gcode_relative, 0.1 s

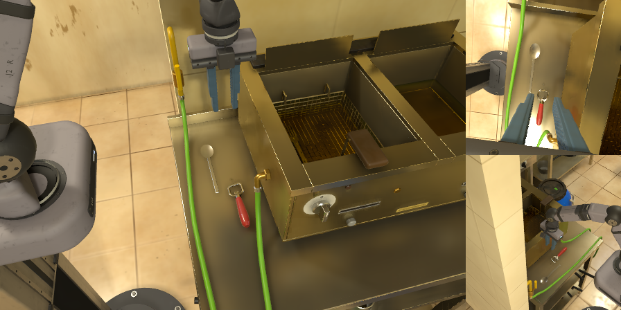R 450 162 257, 0 1 -100, 100 -1 0, 33. Camera 337 -435 774, 14 64 -75, 97 -23 -2

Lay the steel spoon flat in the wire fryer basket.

G91 G1 X-7.8 Y4.1 Z-20.3
